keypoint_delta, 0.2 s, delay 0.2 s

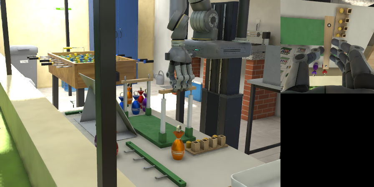R 171 281 1330, 3 100 -4, 49 -5 -87, 18, tips 0 -21 175, 30 20 178, 0 20 177, -30 19 178. Base. Camera 551, 0 23 97, 100 -1 0

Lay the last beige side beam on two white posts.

R500525500508500488493501513t500521491i500488496m500489496r500487495 B500500500
